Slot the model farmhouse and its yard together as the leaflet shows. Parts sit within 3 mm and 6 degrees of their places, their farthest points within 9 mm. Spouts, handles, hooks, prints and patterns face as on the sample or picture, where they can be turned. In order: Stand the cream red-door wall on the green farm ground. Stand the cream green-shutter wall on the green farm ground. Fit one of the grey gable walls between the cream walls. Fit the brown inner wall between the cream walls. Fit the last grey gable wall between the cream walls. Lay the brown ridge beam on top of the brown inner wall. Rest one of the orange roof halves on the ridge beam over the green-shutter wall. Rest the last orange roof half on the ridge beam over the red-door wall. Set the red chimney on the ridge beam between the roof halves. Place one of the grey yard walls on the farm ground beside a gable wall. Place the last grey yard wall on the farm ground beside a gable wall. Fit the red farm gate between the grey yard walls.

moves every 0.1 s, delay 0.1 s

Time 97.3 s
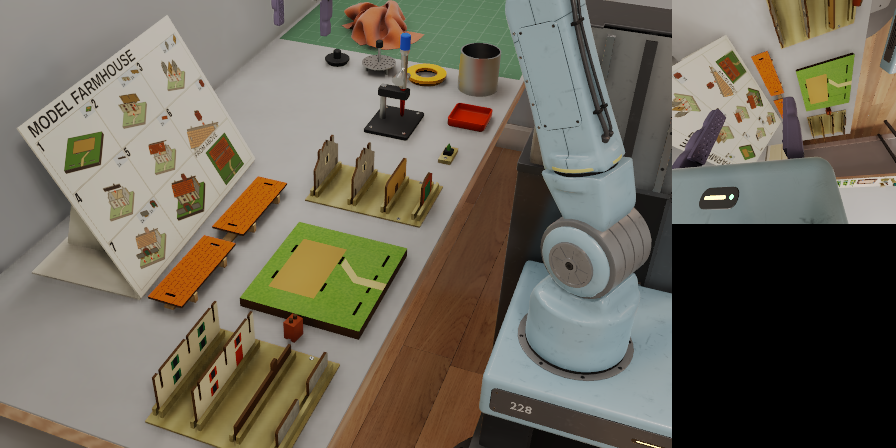C536 R492633564499600501589501453072e557582513

hold
B496500500
B485500500
B470500500
B456500501
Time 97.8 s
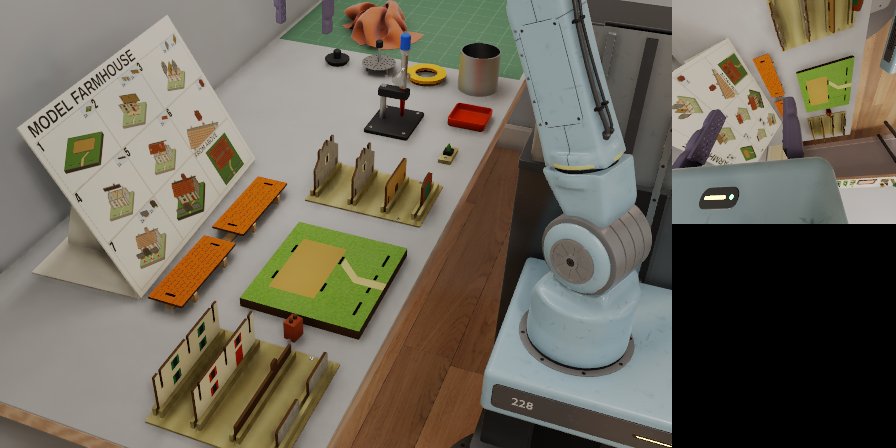C536 R494633570499600501589501454072e560582519

B448501501
B445501501
B447500500
B453500500
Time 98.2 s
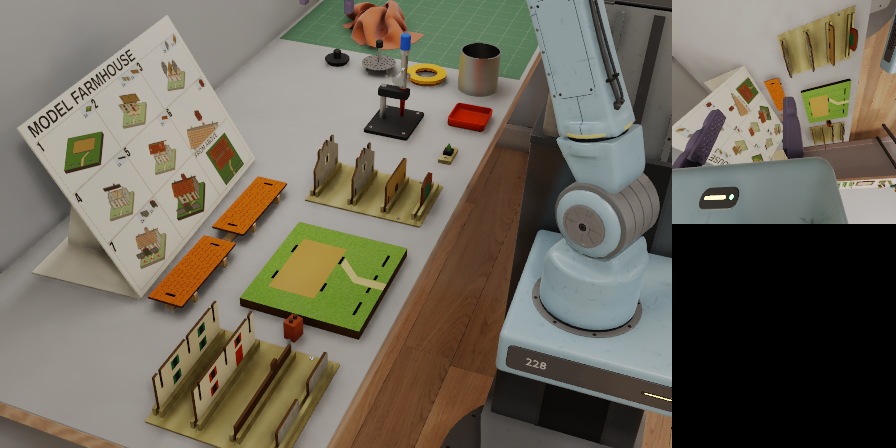C536 R503633591499600501589501454072e569582541

B464500500
B478501501
B491501500
hold
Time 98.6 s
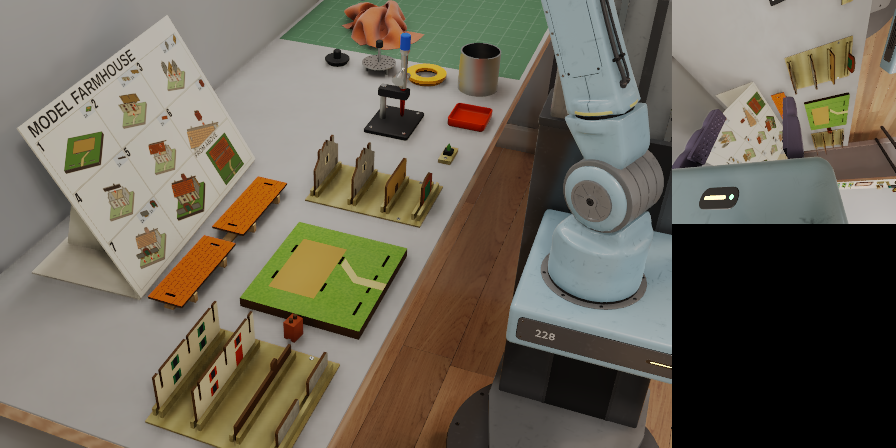C536 R507633602499600501589501454072e573582551

hold
hold
hold
hold
R499501497501498500500
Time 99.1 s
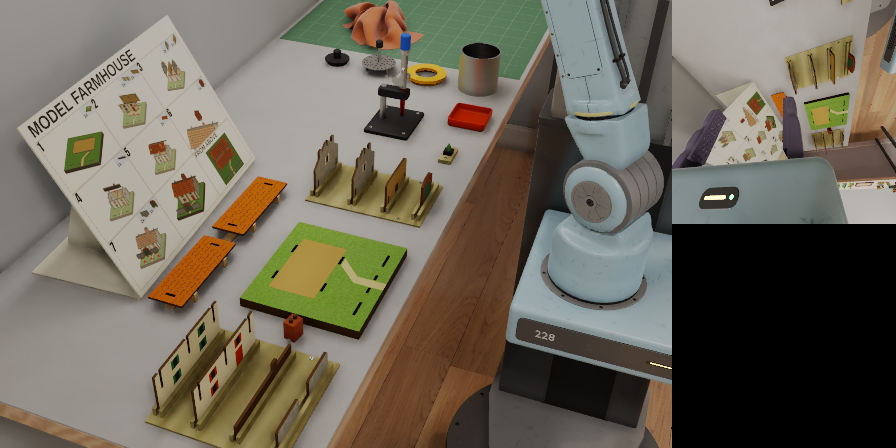C536 R507633601499600501589501454072e573582551

R497503493503495501500
R495504488506492502500
R494506484507489503500
R493508480509487503500
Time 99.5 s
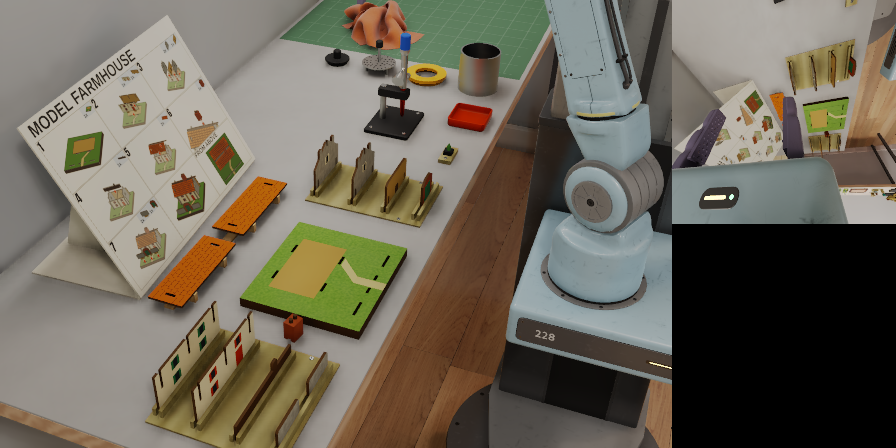C536 R505634597497600507592506462072e575580546

R492508478510486503460
R491508477510485503460
R490509477510484503460
R491509477510484504460
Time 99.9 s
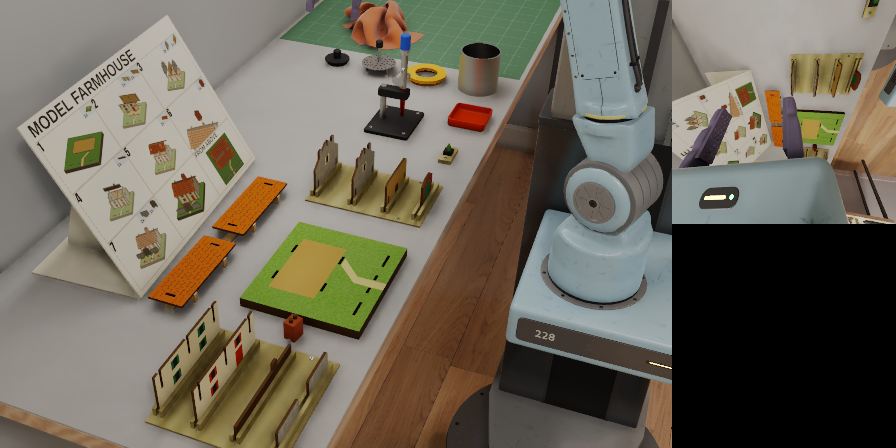C536 R502638589490598519597513482059e579578540

R491508477510485504472
R491508477510485504500
R490508477510484503500
R491507477510485503500
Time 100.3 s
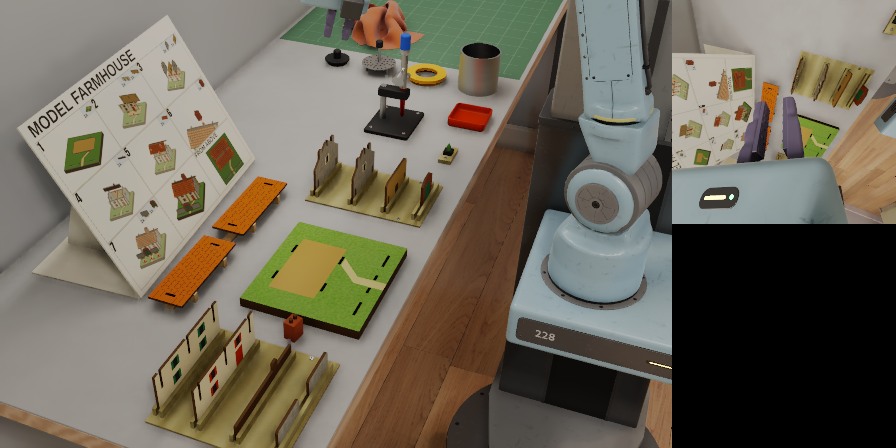C536 R498642577477592531597520511017e585576532

R490508476510485503500
R490508476511485504500
R490508477510485504500
R490509476510484503500
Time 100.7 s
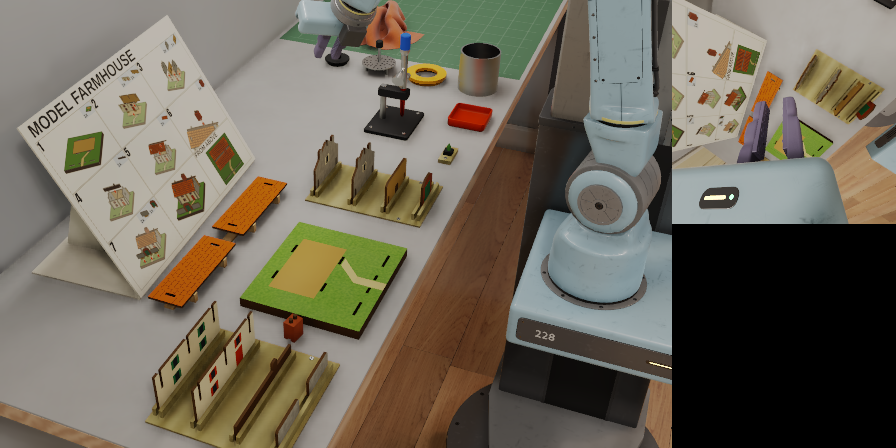C536 R494645567464585538591522537017e588575528

R490508476510484503500
R491508476510485504500
R490508475510485504500
R490508475510484503500
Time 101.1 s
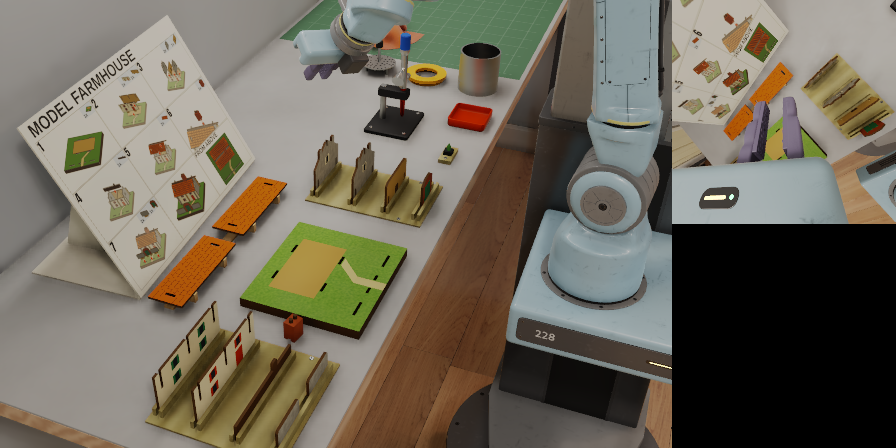C536 R490649557452578540580519557017e589575526

R490508476510485503500
R490508475510485504500
R490508475510485504500
R490508475510484503500
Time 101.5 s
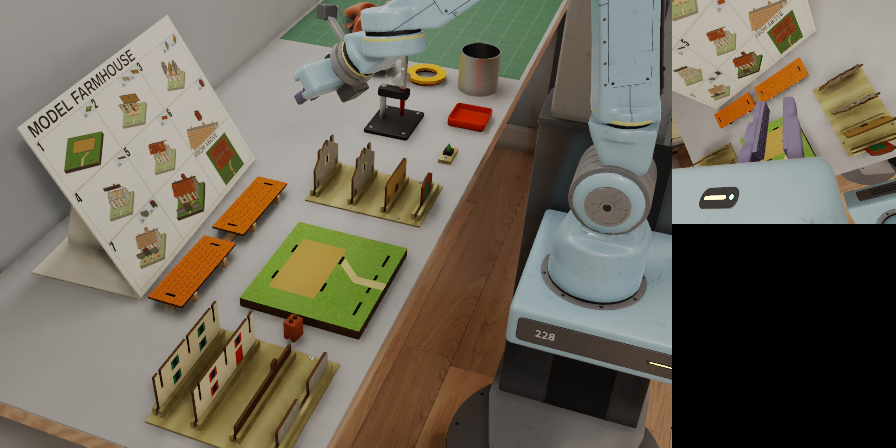C536 R485653545437568538561512579017e587575524

R490507475510484503500
R490508473509483503500
R490509470507482503500
R489509469504482502500
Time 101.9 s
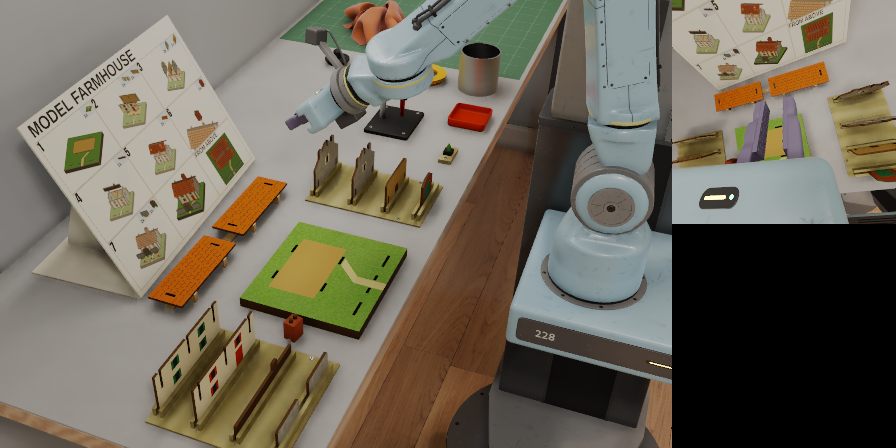C536 R481656533425560530539502592017e584575524

R489510469502482501500
R490511469501481501500e487503509
R490511468500480500500e485504512
R490510468500481500500e484505512
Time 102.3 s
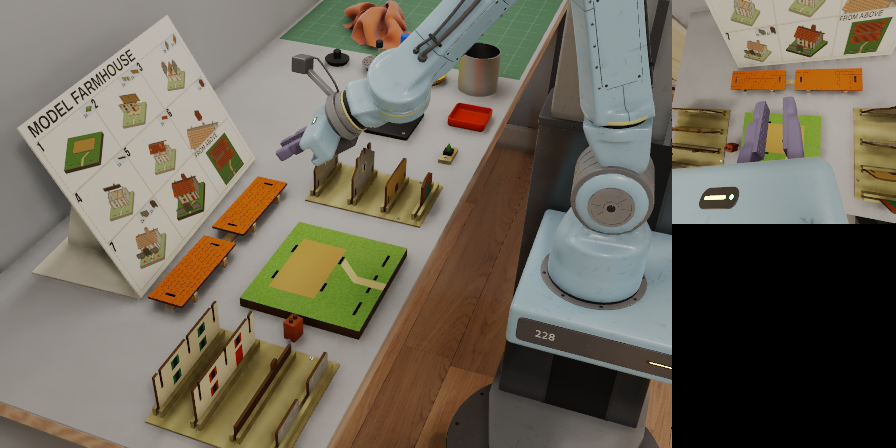C536 R477661519419558509512500599017e578577527

R490510467500481500500e481507517
R490511468500481500500e478509525
R490511468500481500500e474512530
R491511468500481500500e473515533
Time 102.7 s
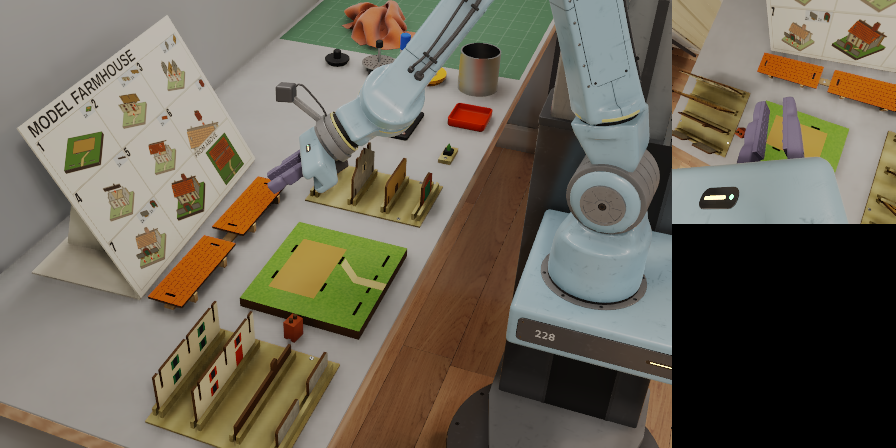C536 R473666505420558486483500599017e568581536

R491510468500481501500e471519534
R491510469500481501500e470522532
R491511468500480500500e468525530
R492511468500481500500e468526526
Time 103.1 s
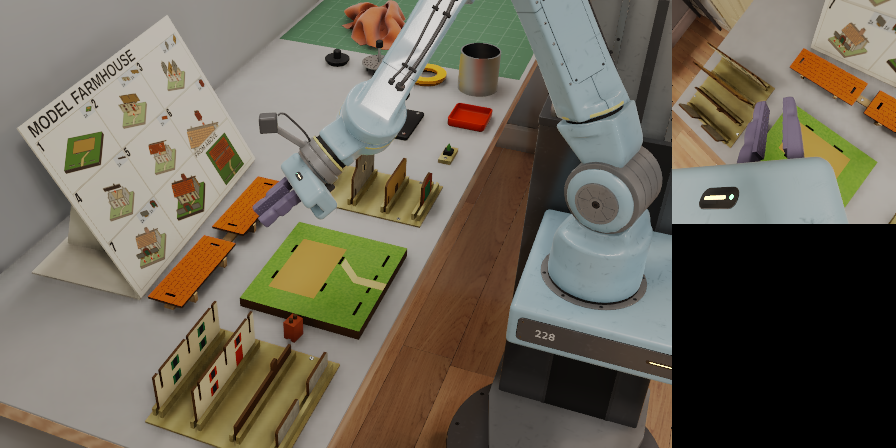C536 R470670492425557466459500591017e558587547

R492511469500481500500e468527520
R492511468500480500500e468528515
R493511469500481500500e470527509
R493511468500481500500e472525503
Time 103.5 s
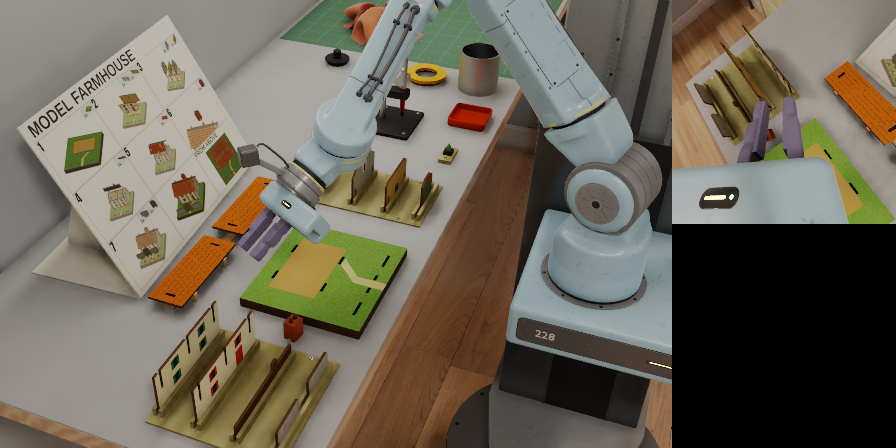C536 R466675476440557444431500573017e541601556

R493510469500482499500e474522496
R494511471500482499500e476518490
R494511470499481500500e476517485
R494513475500485500500
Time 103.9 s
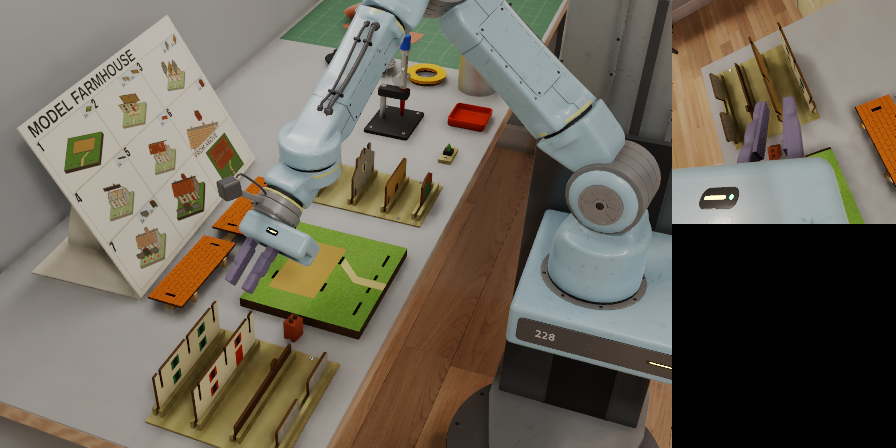C536 R464680463458557430414500551017e530609551

R496510483500489500500
R498510490500493500500
R498510495
R500505498500499500500e497502497
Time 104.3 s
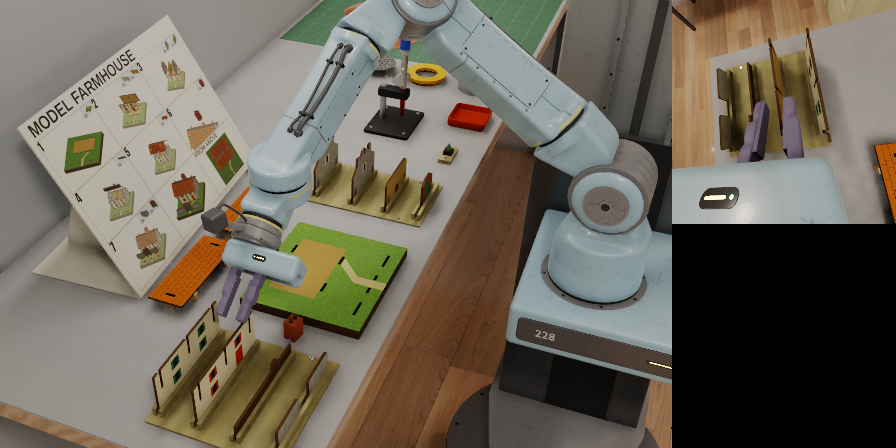C536 R462685456469557424408500539017e525614548

R500502499e500499496
Re500499498
hold
hold
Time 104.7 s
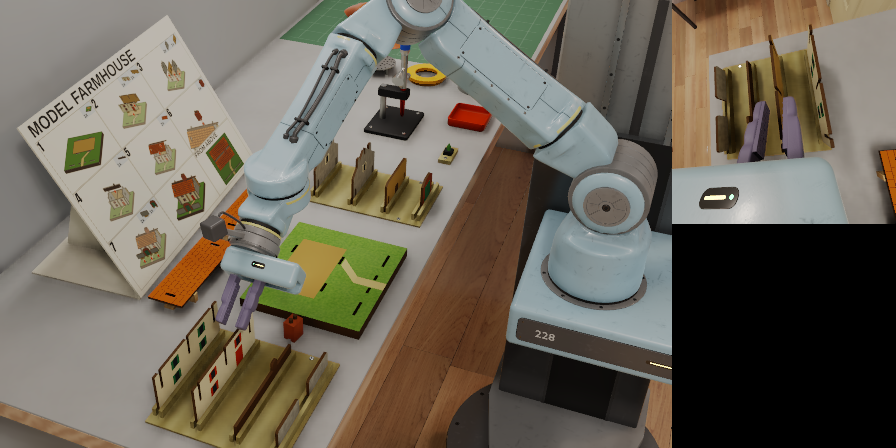C536 R462686456469557424407500538017e525614547

hold
R501504498
R501508495
R500513493
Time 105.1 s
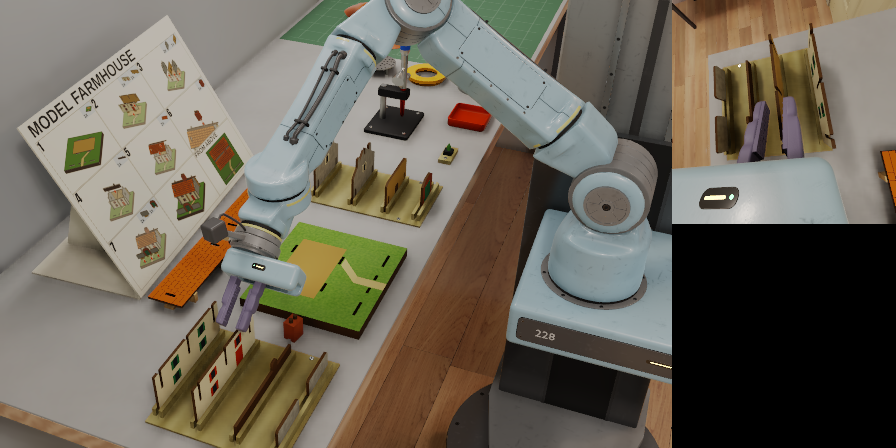C536 R463687455469557424408500538017e525614547

R499516492
R499515492
R500511494
R501506497
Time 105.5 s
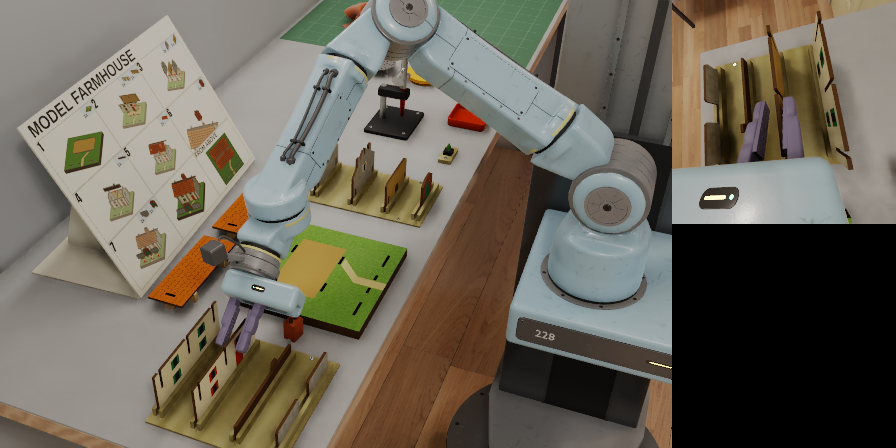C536 R462693452469557424408500538017e520619546

R501502499
R501500499
hold
R500500500500500500483
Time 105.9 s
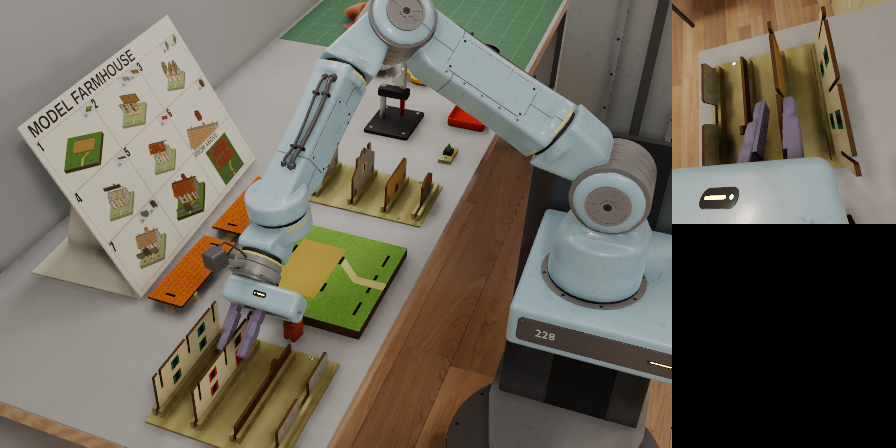C536 R463694451469557424408500538017e519621546

hold
hold
hold
hold
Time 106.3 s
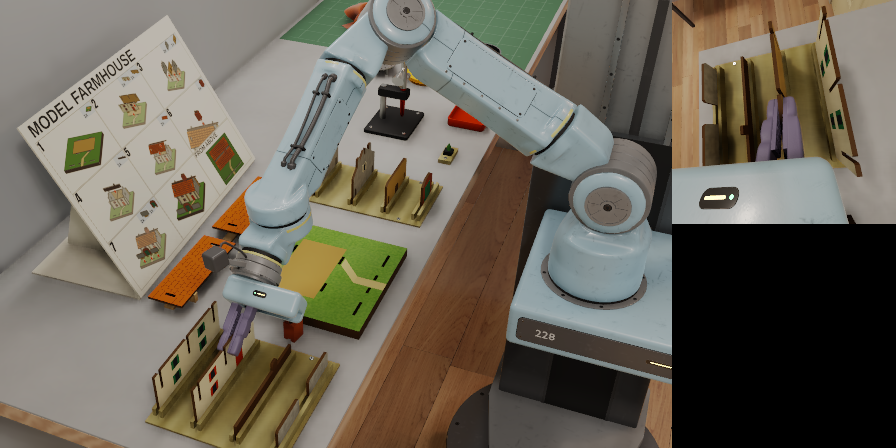C536 R463694451469557424407500538003e519621546

hold
hold
R499500500500500500500
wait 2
R499494500
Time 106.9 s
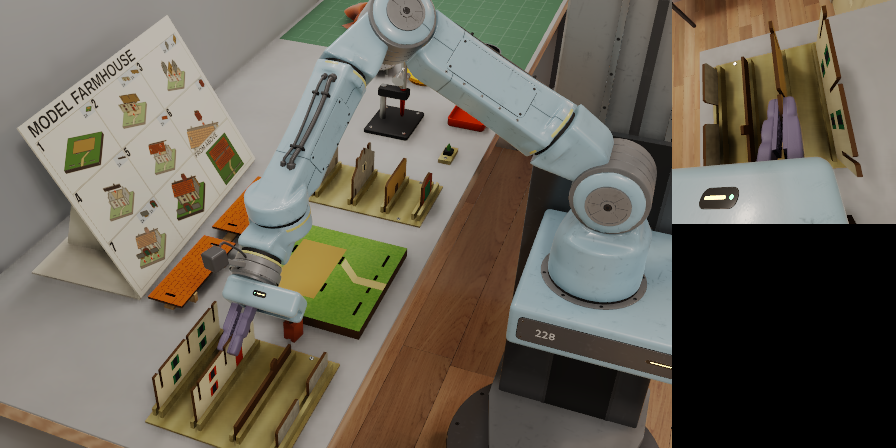C536 R463694451469557424407501538003e519621546

R500487501
R503480506
R507477512
R515480523
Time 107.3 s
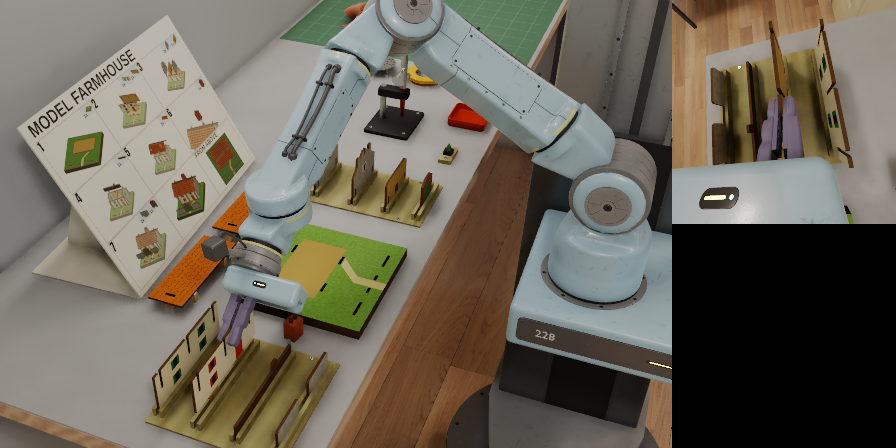C536 R464688453469557424408500538003e525614546

R522487533
R527494542
R529498544
R530500545
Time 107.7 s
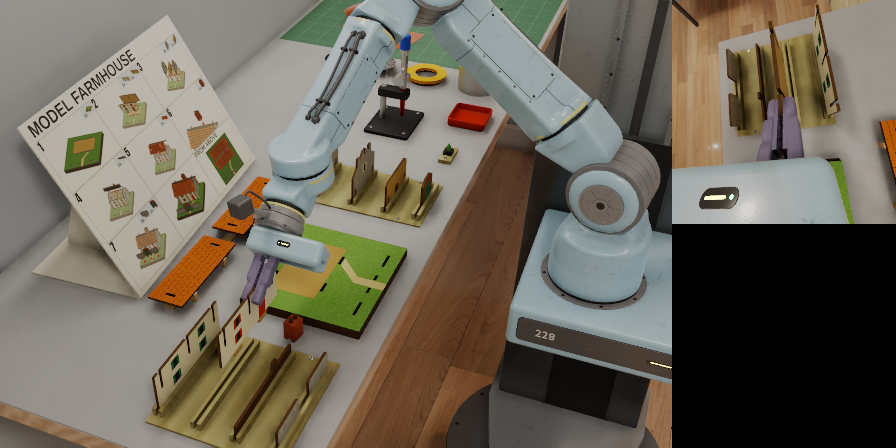C536 R473683468469557424408500538003e536609562

R530500546
R530500546
R529501545
R528503543
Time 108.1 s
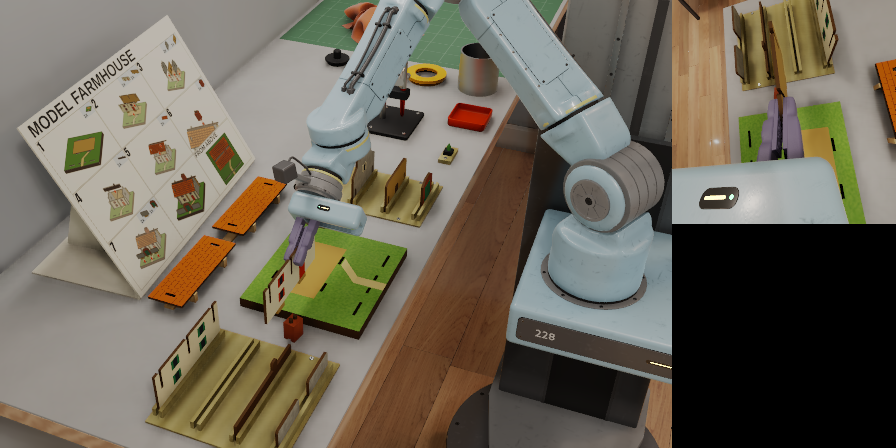C536 R484682486469557424408500538003e547608575

R526505540500500499500
R520510531
R513514521
R507514511
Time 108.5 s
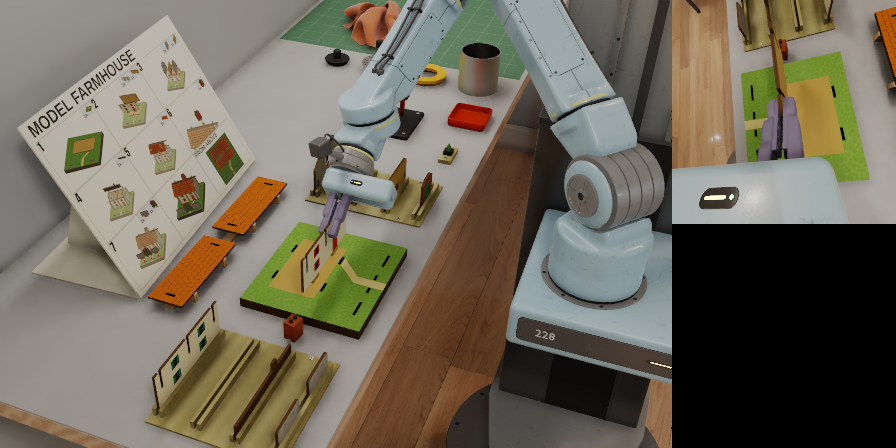C536 R496685504469557424408500538003e561608588

R503511505
R501507501
R500504500
hold
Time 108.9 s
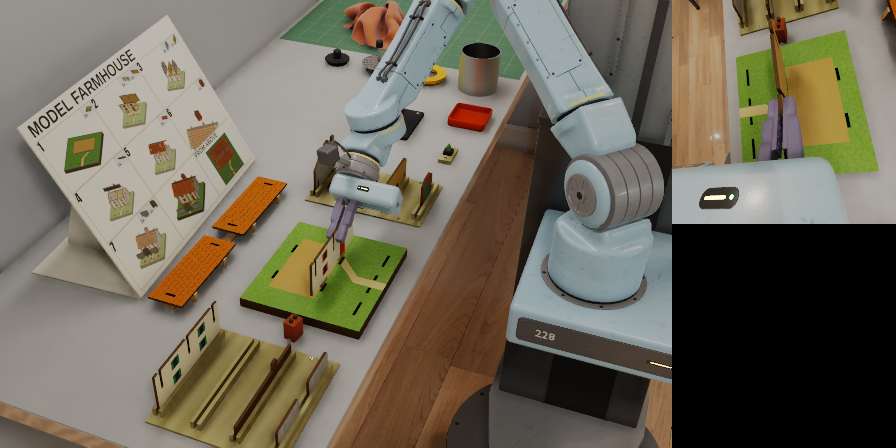C536 R497690506469557424408501538003e561611590

hold
hold
R500501499
R500502499
R500502500
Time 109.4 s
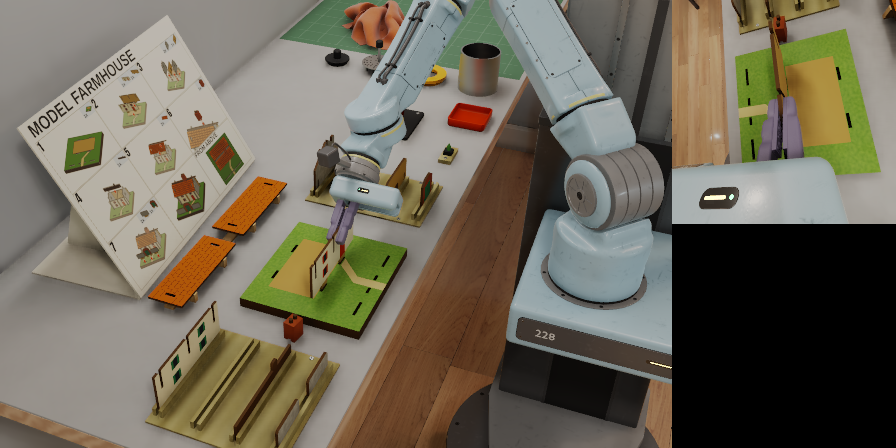C536 R497690506469557424408501538003e560612590

R500503500
R499504500
R499504500
R500506500
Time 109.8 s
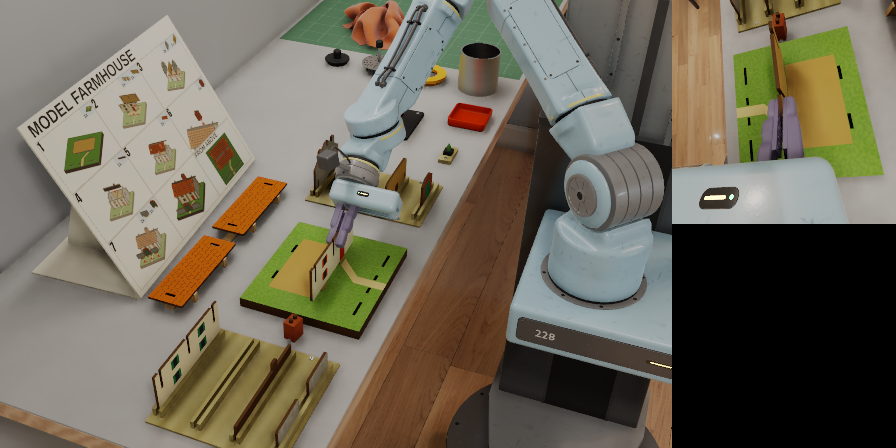C536 R497691506469557424408501538003e560613590

R500508500
R500507500
R500506500500500500500
hold
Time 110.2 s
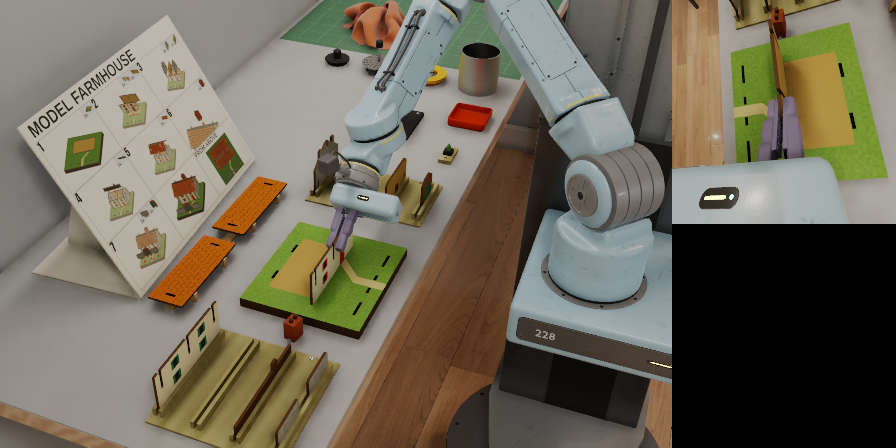C536 R497693506469557424408500538003e558615592

hold
R500504500
R500501500
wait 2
R499501500500500500511
hold
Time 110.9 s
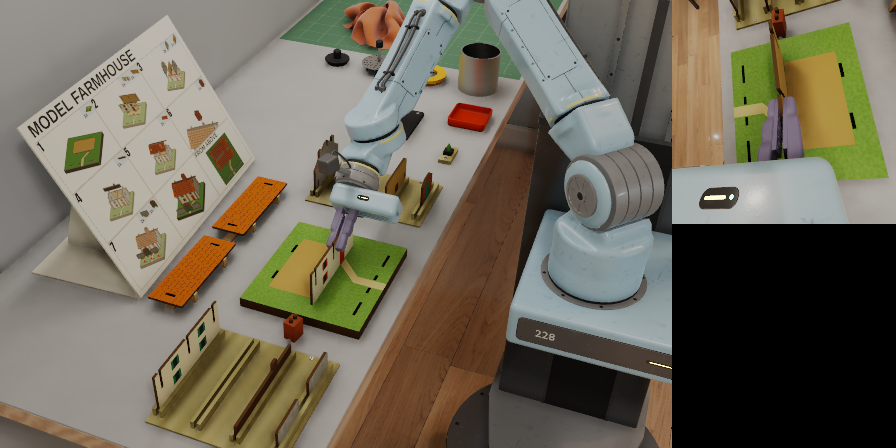C536 R497693506469557424408500538003e559615592

hold
hold
hold
hold
R500494501
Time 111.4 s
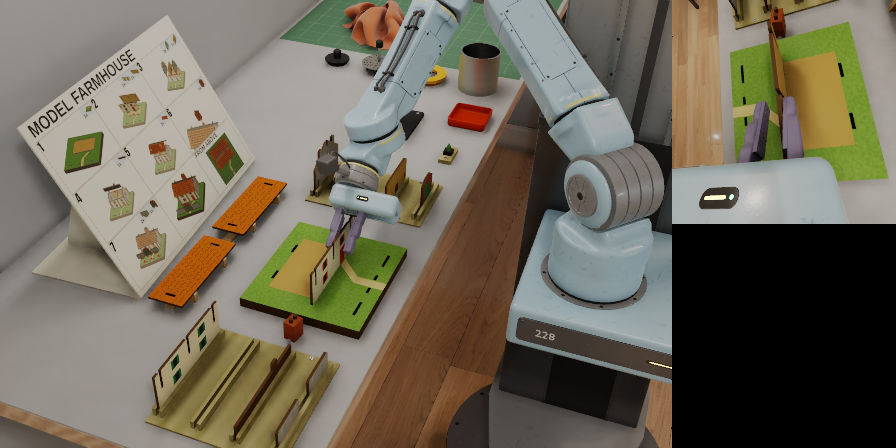C536 R497693506469557424408501538017e558615592

R499488501
R497481499
R494478495
R486481487
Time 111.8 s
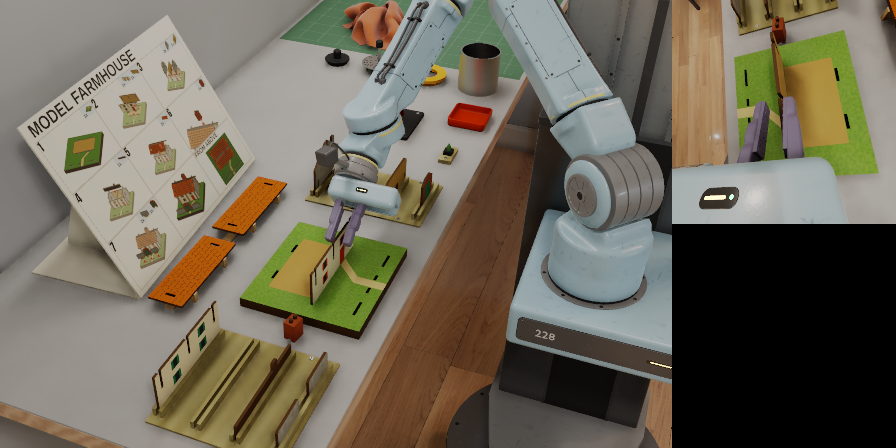C536 R496689506469557424408501538017e561610589

R476489478
R467495470
R463497465
R460498463
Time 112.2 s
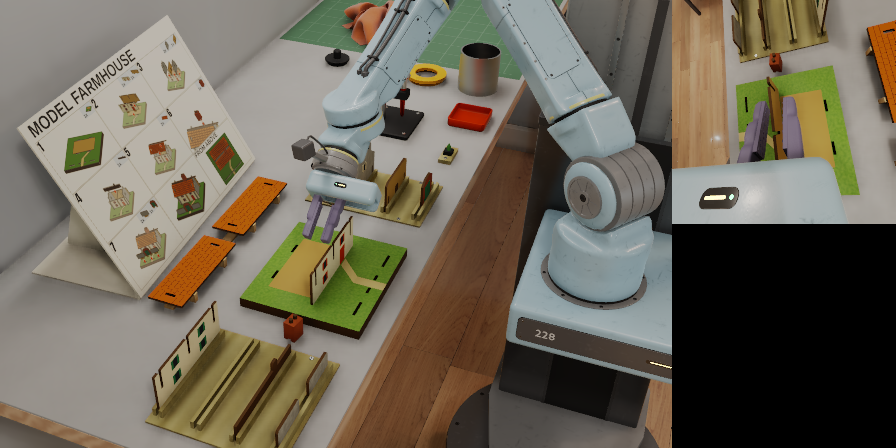C536 R484683495469557424407501538017e549607576

R460498462
R459498462
R461498463
R461498464
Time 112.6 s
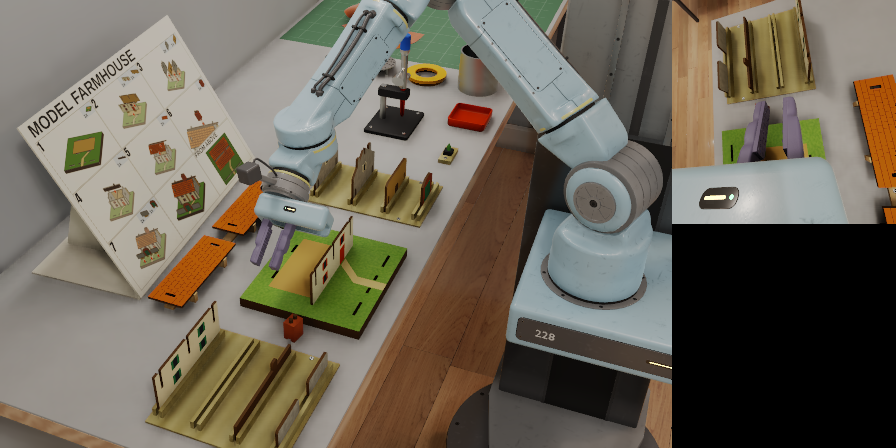C536 R467682478470557424407501538017e534609559

R463499466
R471502473
R477504479
R486507488
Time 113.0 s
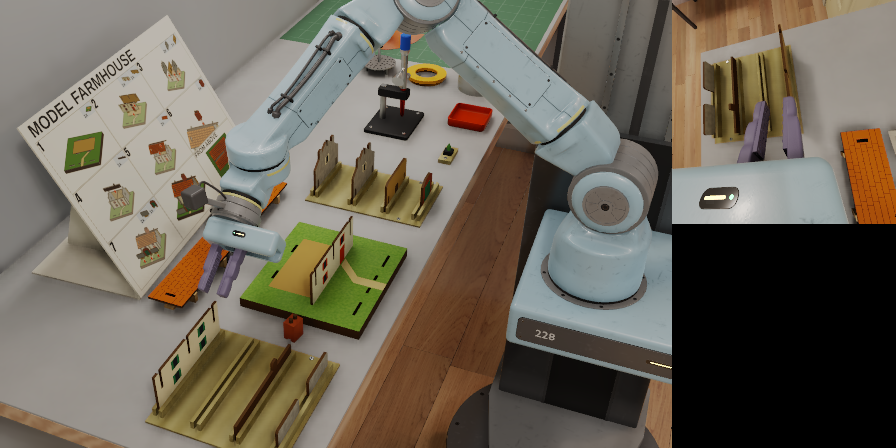C536 R453682464470557424407501538017e525613544

R493508495
R497505499
R499503500
hold
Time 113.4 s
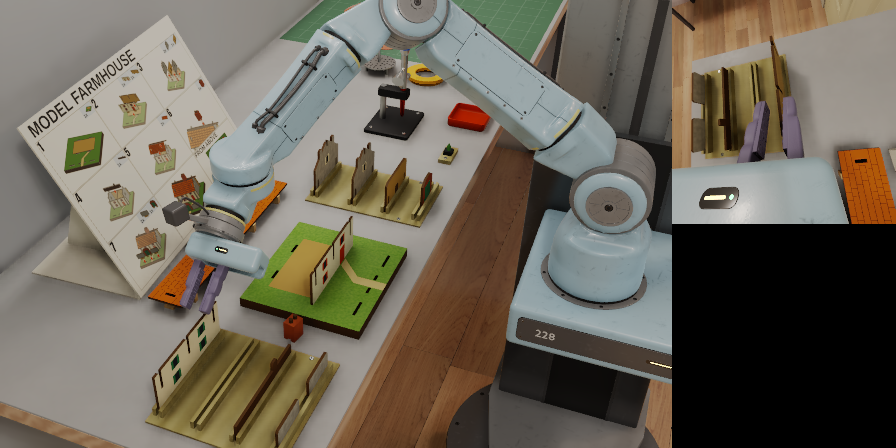C536 R450685462469557424407501538017e523615543

hold
hold
R501505497
R500509494
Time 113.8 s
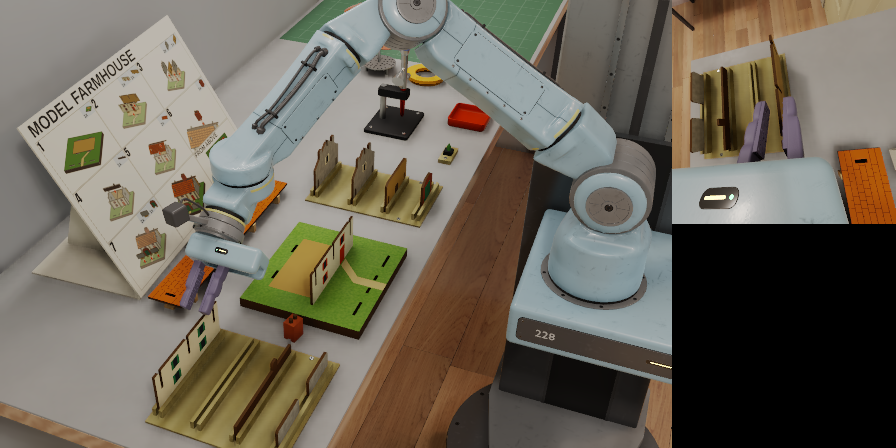C536 R450686461469557424407501538017e523615543

R499514492
R498516491
R499516491
R500511493
